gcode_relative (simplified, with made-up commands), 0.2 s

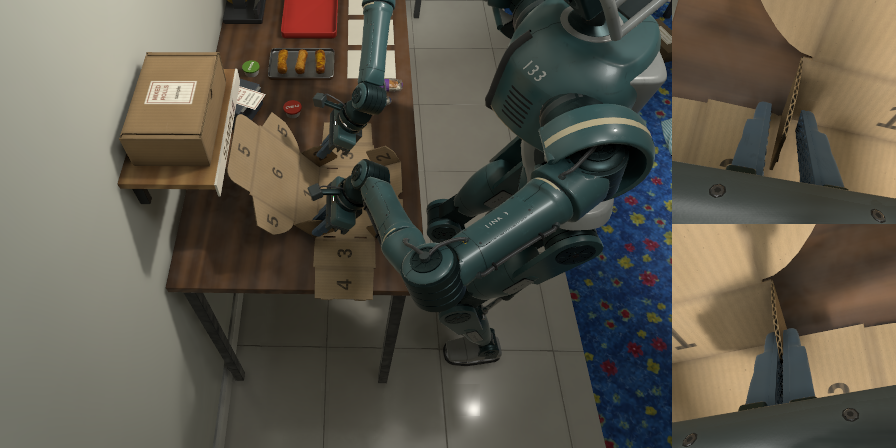R 497 -93 65, 52 -1 -85, -2 -100 0, 2. L 501 121 64, 53 -1 -85, -1 -100 0, 22. Base. Camera 442 764 1078, 2 -54 -84, -100 0 -2

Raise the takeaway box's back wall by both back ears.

T1 G91 G1 X-0.3 Y0.2 Z-0.6 A0.0 B0.0 C0.0 S0.0
T2 G91 G1 X-0.8 Y-0.3 Z-2.3 A0.5 B4.5 C0.1 S22.0
